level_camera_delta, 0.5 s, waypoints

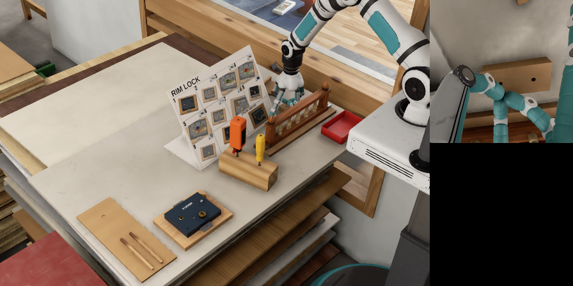R 283 1269 1754, 0 100 0, 93 0 -36, 4, tips 0 -8 132, 106 -34 135, 7 9 132, -7 8 132, -106 -34 135. Base. Camera 1303, 0 64 77, 100 0 0

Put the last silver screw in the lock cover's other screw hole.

R505423484500498500496t500502499i494502504m498498498r502499498l507502505 B500500500
